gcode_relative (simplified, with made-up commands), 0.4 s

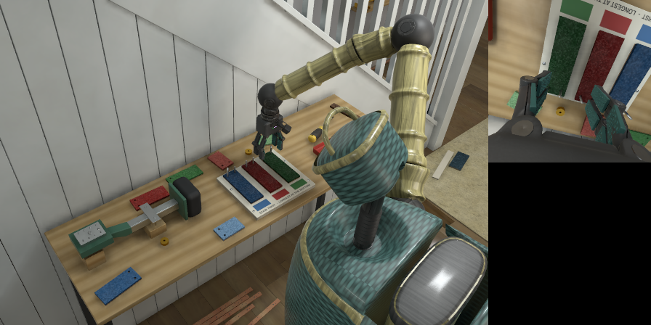R 641 -368 102, 1 -1 -100, 16 99 -1, 72. Camera -238 686 1289, 51 -53 -68, -72 -69 1

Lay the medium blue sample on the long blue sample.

G91 G1 X-26.8 Y100.7 Z2.4 A0.1 B0.3 C0.0 S72.3
